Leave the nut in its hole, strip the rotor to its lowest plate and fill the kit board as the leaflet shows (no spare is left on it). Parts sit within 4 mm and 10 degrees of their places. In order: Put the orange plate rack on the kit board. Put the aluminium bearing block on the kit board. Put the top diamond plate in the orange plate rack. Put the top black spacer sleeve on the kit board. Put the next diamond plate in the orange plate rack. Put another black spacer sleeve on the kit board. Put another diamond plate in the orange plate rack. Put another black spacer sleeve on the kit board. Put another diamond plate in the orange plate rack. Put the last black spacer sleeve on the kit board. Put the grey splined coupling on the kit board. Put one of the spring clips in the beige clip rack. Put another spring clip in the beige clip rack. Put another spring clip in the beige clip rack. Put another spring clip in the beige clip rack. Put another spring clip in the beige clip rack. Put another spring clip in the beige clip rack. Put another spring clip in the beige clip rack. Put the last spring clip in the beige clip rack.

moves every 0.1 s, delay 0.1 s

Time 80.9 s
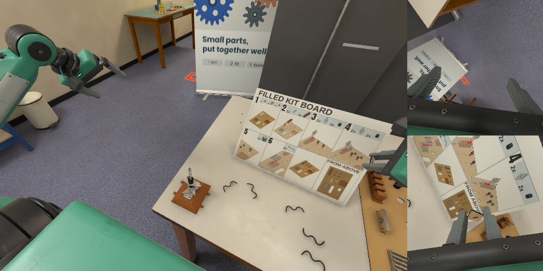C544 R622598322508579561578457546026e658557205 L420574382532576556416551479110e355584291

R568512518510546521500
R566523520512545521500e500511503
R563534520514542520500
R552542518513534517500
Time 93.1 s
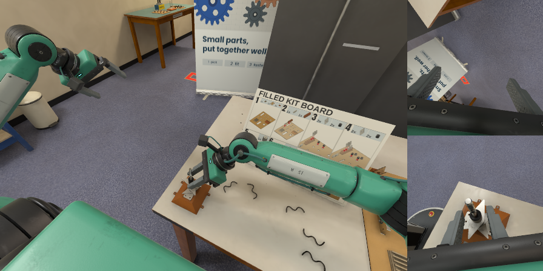C544 R488628324429571496494500600037e608589282 L421575382532576556416551479110e355584290

hold
hold
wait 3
R500495499
R500490499
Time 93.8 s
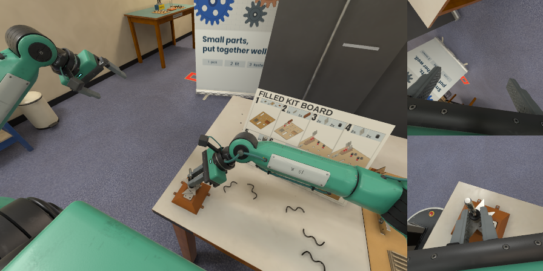C544 R488628324430571496494500600018e608588282 L421575382532576556416551479110e355584290

R501483499
R501476498
R501468498
R500464499
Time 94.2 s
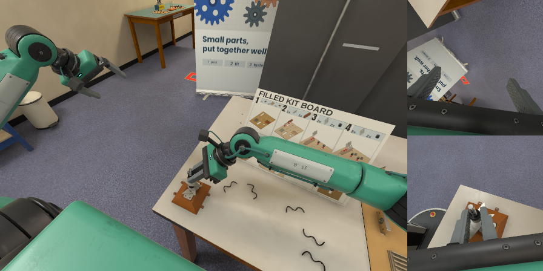C544 R488620324429571496494500600018e609583284 L421575382532576556416551479110e355584290

R500465499
R502469498
R509477496500502499500
R519485494500504499500
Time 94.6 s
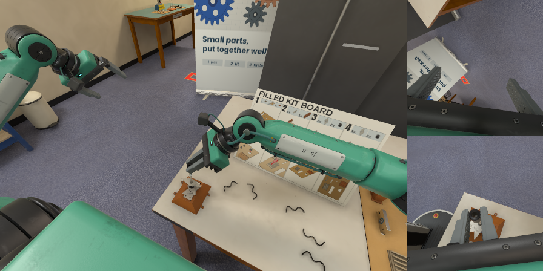C544 R488606324430571496494500600018e611576285 L421575382532576556416551479110e355584290

R533493490499507498500
R545498487499509497500
R556500485498511496500
R563500484498513495500e546487458
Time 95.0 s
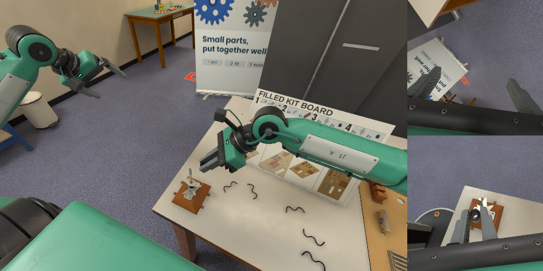C544 R503604320432573503506501600018e626573274 L421575381532576556416551479110e355584290

R566500485498514495500e546487452
R567501486499514495500e544488447
R567501487499514496500e539491444
R567500489499515496500e533492443
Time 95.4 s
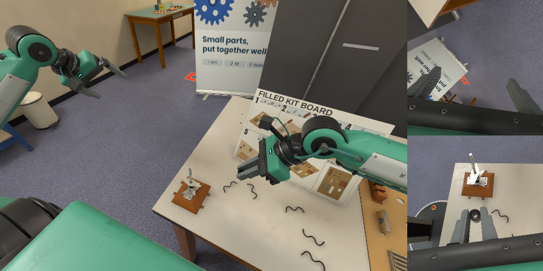C544 R531604314439578515526502597018e644568252 L421574382532576556416551479110e355584291

R568500491499515496500e528494442
R567500492499515497500e524493441
R567501493499515498500e519495442
R568500495500515498500e513494446
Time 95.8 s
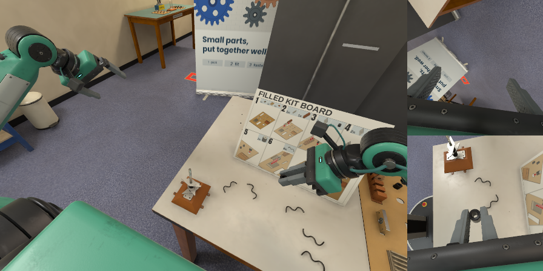C544 R559604311447580527547502588018e654565226 L420575382532576556416551479110e355585290

R567500496500515498500
R568499497500515498500
R567500498501515498500
R568500500501515499500
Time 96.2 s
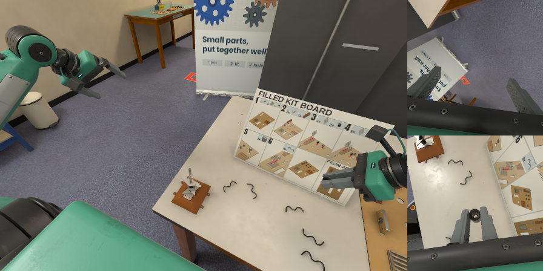C544 R588604309456581538565500576018e657564205 L420575382532576556416551479110e355584291

R568500501501515499500
R568499503502515499500
R567499504502515500500
R567499505502515500500e499495483
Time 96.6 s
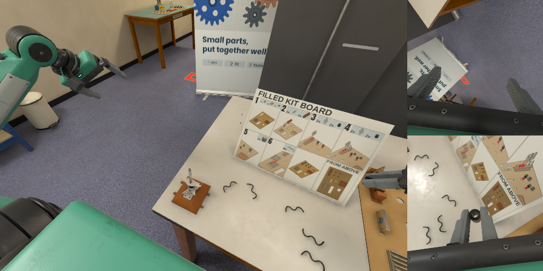C544 R617604310466581548580498560018e657563193 L420575382532576556416551479110e355584291

R567499507503515500500
R568499508503515500500
R568503509503515501500
R568507511504515501500
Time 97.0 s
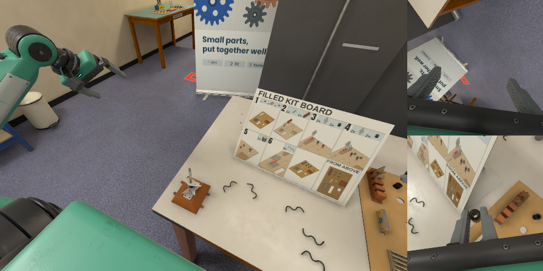C544 R645604313476579557591498542018e657562189 L420574382532576556416551479110e355584291

R568516512504515501500
R568527513505515502500
R565537514505514502500
R561545515505514502500e500515524
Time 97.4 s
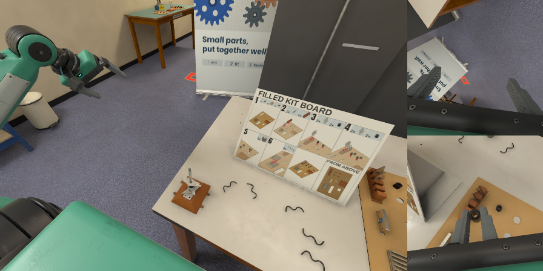C544 R674613319487574566598499521018e657566194 L420574382532576556416551479110e355584291

R550548513504511501500
R537548510503508500500
R522543506502505500500
R510535503501503500500
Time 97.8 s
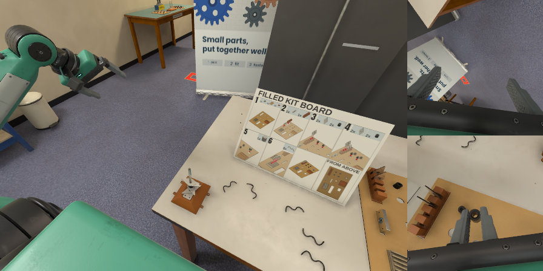C544 R694633323495571570600500508018e656574204 L420574382532576556416551479110e354584291

R502524501
R499514500
R499505500
hold
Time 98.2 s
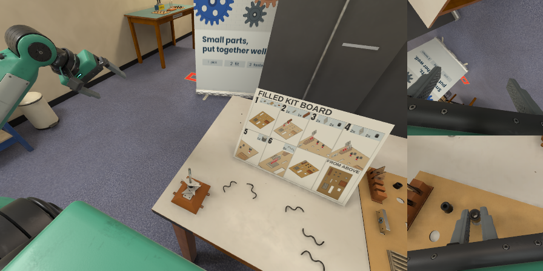C544 R695642324496571571600500506018e655578206 L420574382532576556416551479110e354584291

hold
R499499499
hold
R498499499
R498499500
hold
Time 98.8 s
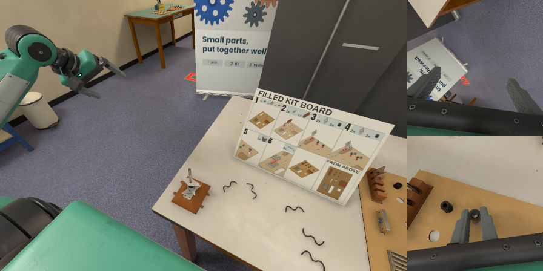C544 R695642324496571571600500506018e655578206 L420574382532576556416551479110e354584291

hold
hold
R499501499
R499503498
R500504498
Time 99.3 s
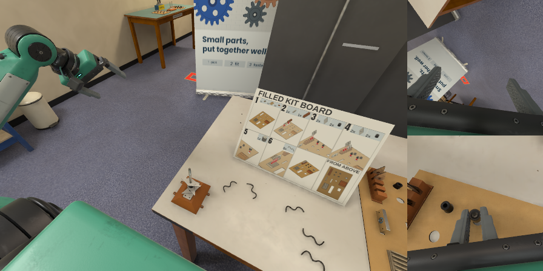C544 R695643324496571571600500506018e655578206 L420574382532576556416551479110e354584291

R500504499501501499500
R500504499
R500504499
R500504499
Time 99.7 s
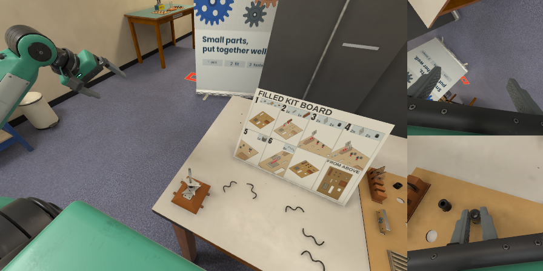C544 R695645324497570571600499505018e655579206 L420574382532576556416551479110e354584291

R499505500
R499504499
R499502499
hold
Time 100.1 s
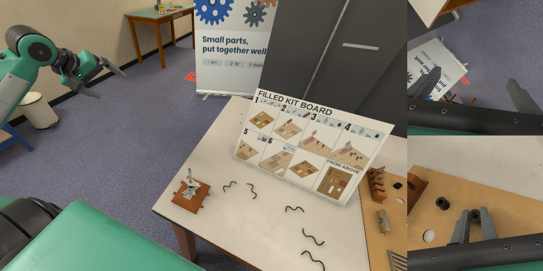C544 R695647324497570571600499505018e655580206 L420574382532576556416551479110e354584291

hold
R500499500500500500514
hold
hold
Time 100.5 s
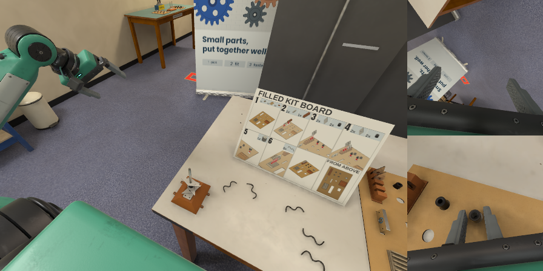C544 R695647324497570571600499505032e655580206 L420574382532576556416551479110e354584291

hold
R499498499
R499495498
R500490498
R500482497
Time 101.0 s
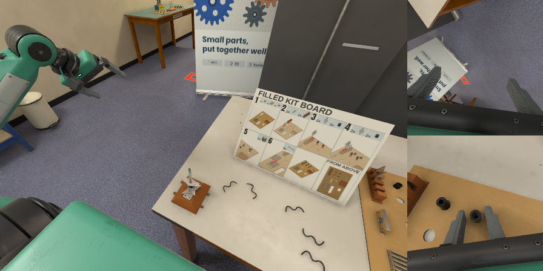C544 R695645324497570571600499505032e655579206 L420574382532576556416551479110e354584291

R500475497
R500467496
R499461496500499500500
R496458494500498499500
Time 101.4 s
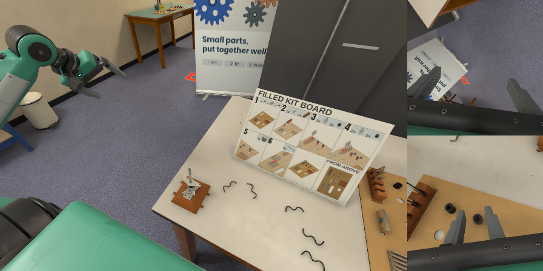C544 R695632322497570571600499506032e656574202 L420574382532576556416551479110e354584291

R491459492500497498500
R481462489500494496500
R468466487500490493500
R454474485500484489500
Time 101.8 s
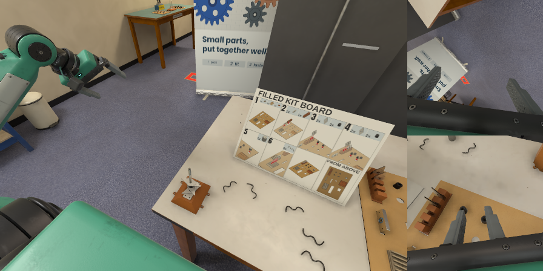C544 R687617319495571571599493514032e657567193 L420574382532576556416551479110e354584291

R443482483499480487514
R436490484500477485500
R433496485501475484500e498491482
R432500487501474484500
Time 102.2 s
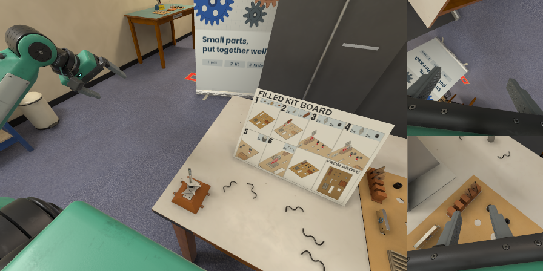C544 R662612312489572568586472543046e656563183 L420574382532576556416551479110e354584291

R432500488502473484500
R431501489503472483500
R432500490503471483500
R432500492504470483500
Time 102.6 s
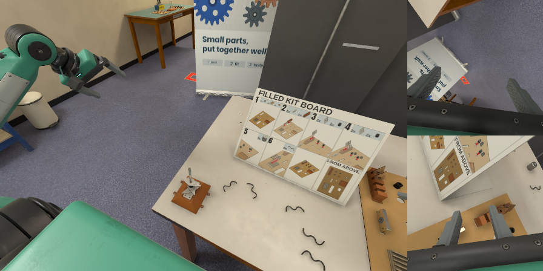C544 R633612308481574565553452570046e655562181 L420574382532576556416551479110e355584291

R432501493505470483500
R432500494506469483500
R433499496507468483500
R433499498507467483500e504504534
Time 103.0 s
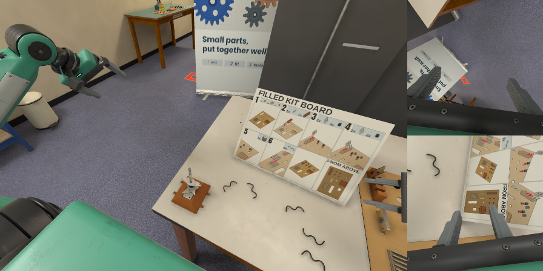C544 R605612306472575560504438579046e656564188 L421574382532576556416551479110e355584291

R433500499508467483500
R433499500510466483500
R433500501511465483500
R434499502512464484500
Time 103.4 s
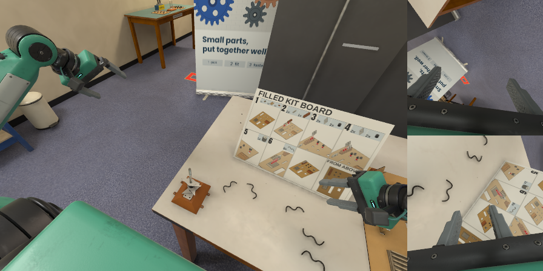C544 R577612307463576554452435559046e657568206 L421575382532576556416551479110e355584291

R433499504513464484500e493506561
R433499505515463484500e487503566
R434498506516463484500e483500567
R434499508517462485500
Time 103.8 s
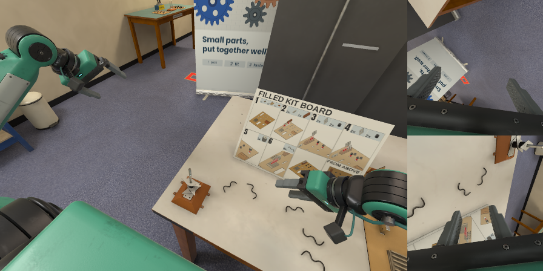C544 R548612309454575547418444509046e652570233 L420575382532576556416551479110e355584291

R434499509519461486500
R434498511520461487500
R434498511521460487500e461490563
R437498513522461488500e460484557
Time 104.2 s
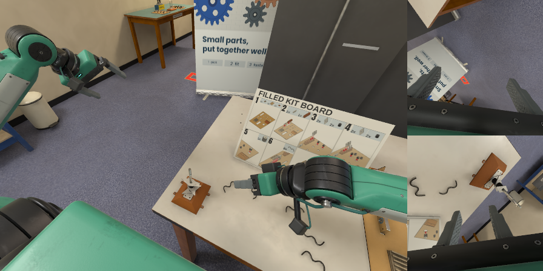C544 R520612314444574539421468447046e638568261 L421575382532576556416551479110e355584291

R441499513522463490500e460485549
R452502511519470493500e465491537
R465506508515478495500e473495526
R480516505510487497500
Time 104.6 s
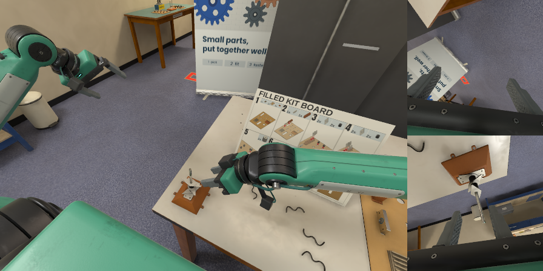C544 R499614319437571532451496413046e623563278 L421575382532576556416551479110e355584290

R491524502505493499500
R497522500
R501515499
R501507498
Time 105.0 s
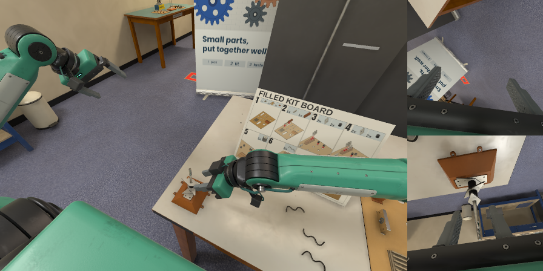C544 R496622320436571530457500410046e620569279 L421574382532576556416551479110e355584290

hold
R500500499
hold
hold
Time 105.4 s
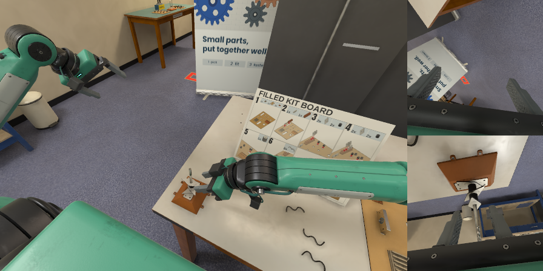C544 R497623320436571531457500410046e620569279 L421574382532576556416551479110e355584290

R498501501
R495505502
R490510504
R487513506
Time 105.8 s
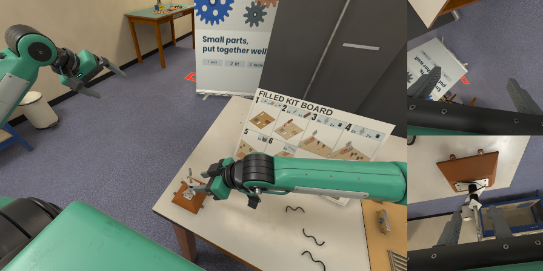C544 R494626321436571531457500410046e618571281 L421574382532576556416551479110e355584291

R487513506
R488512505
R491510503
R494506502
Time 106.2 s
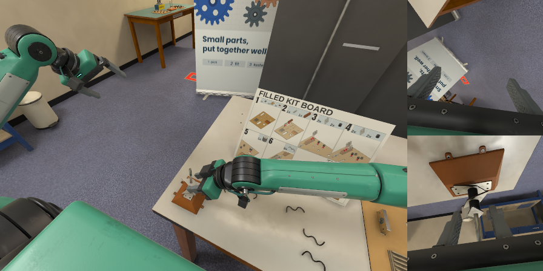C544 R489631324436571530457500410046e613576284 L421574382532576556416551479110e355584290

R498502501
hold
hold
R500499498500501500460
R500499498500501500460
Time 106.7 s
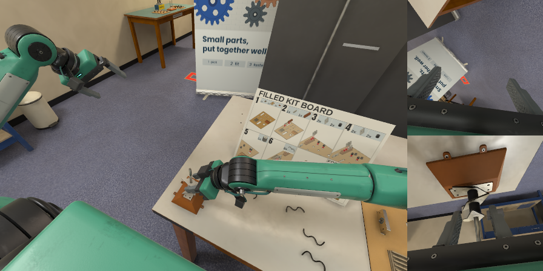C544 R488632324436571531457500410046e612577284 L421574382532576556416551479110e355584290

R500499499501500500460
R500499499500500500473
R501499499500500500500
hold
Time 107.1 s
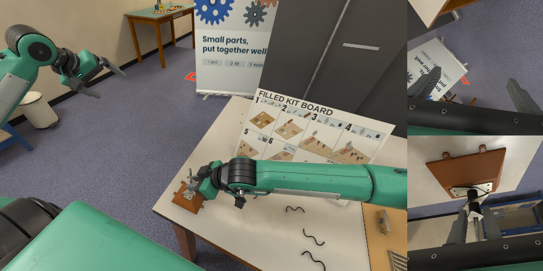C544 R488632324436571531456500410026e612577284 L421574382532576556416551479110e355584290

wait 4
R501499498
hold
R501499499
hold
hold
R501495499
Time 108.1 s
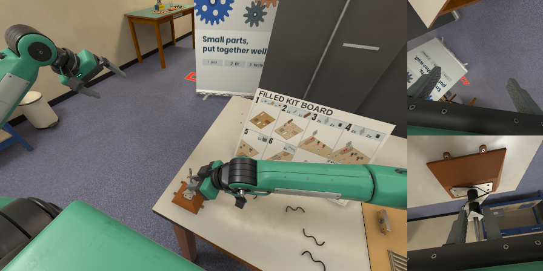C544 R489632324436571531456500410026e612577284 L421574382532576556416551479110e355584290

R501490498
R501482498
R501475499
R500467499
